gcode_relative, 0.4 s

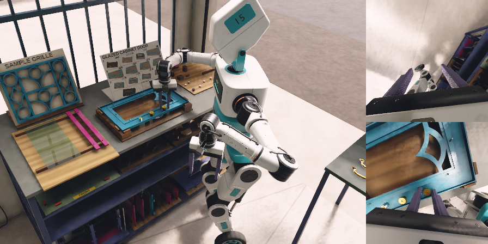R 395 -188 79, 0 0 -100, -100 -9 0, 32. L 260 419 169, 0 0 -100, 94 -35 0, 95. Base. Camera 465 1294 1123, -10 -78 -61, -100 9 4

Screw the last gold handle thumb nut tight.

T1 G91 G1 X0.0 Y0.2 Z0.3 A0.1 B0.2 C47.2 S32.5
